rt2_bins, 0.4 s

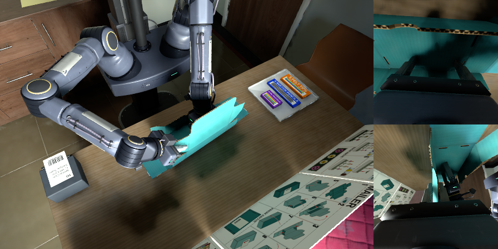R 556 -130 139, -5 74 -67, -100 -7 -1, 15. L 501 20 17, 25 1 -97, -5 100 0, 100. Base. Camera 865 -319 847, -44 30 -85, 53 85 2

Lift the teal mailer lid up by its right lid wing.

0 124 148 132 128 122 127 226 128 128 128 128 128 128 22 128 128 128
